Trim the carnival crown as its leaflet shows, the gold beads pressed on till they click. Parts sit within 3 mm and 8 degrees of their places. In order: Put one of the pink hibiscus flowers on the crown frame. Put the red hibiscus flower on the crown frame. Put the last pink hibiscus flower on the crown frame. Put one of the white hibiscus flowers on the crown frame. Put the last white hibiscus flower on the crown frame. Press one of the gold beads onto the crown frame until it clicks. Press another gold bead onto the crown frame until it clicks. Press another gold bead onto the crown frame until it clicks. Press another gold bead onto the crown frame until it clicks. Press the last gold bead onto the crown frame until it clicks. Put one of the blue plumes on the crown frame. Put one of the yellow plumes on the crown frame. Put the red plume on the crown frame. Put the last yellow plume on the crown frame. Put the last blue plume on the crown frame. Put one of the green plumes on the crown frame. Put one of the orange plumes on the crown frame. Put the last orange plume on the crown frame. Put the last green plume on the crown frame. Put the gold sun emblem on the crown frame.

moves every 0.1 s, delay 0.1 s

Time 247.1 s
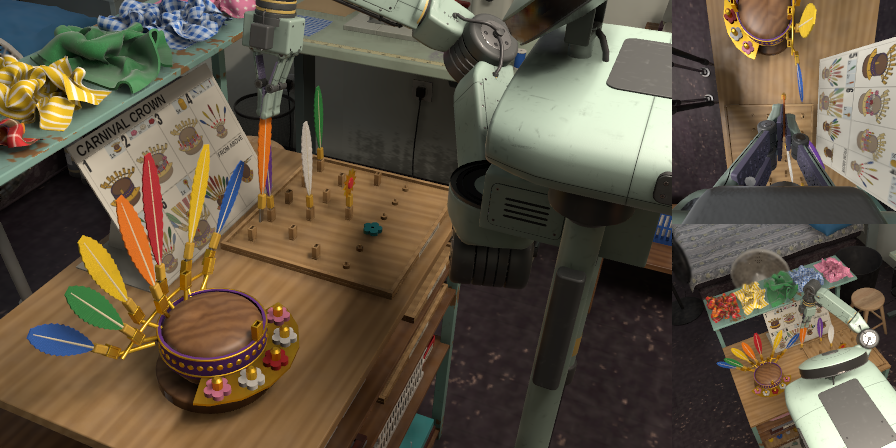C533 R472629533489597480410499544001e559611552

R480478450497499500500e473485490
R476480450e462494494
R470485453498500500500e457496492
R467490457e460491487
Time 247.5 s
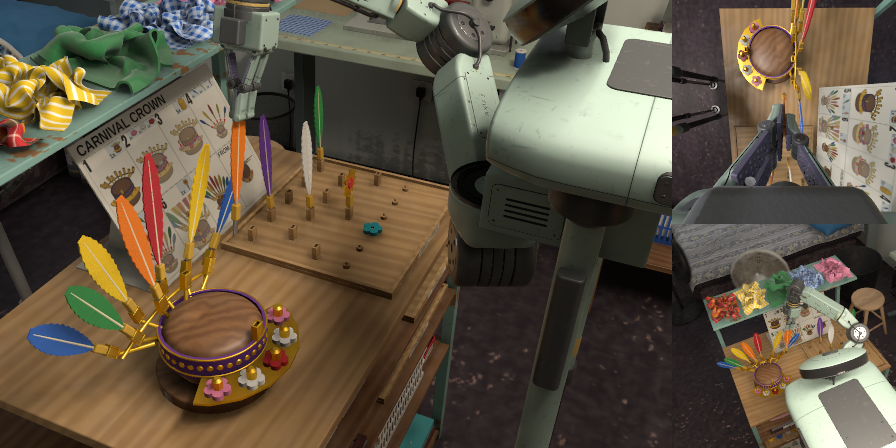C533 R462621513489597477410500543001e545606548

R467497462e460497488
R468504467e461505492
R477511478e473508497
R487513487
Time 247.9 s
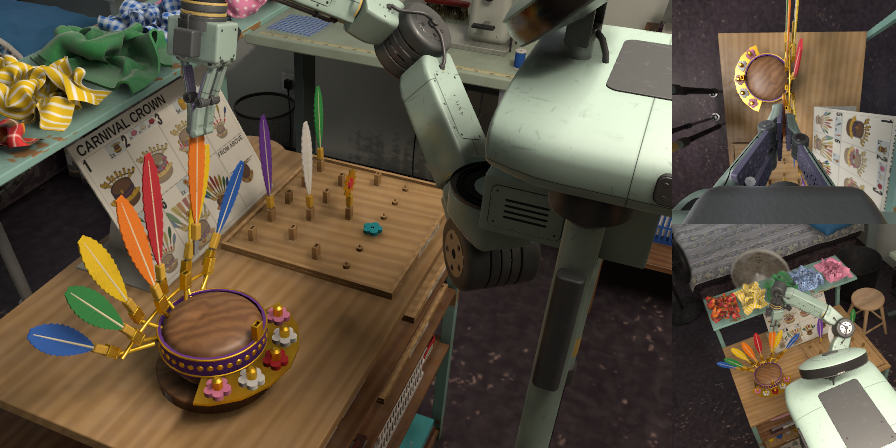C533 R450622499489597477410500543001e529606544

R496509495
R498504499
hold
hold
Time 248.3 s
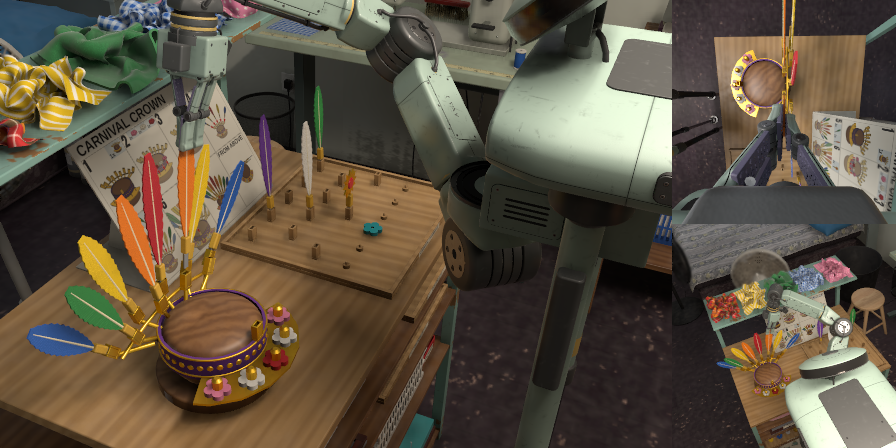C533 R448624498489597476410500544001e529607544

hold
R501501500
R500503500
R500505500
R500506500
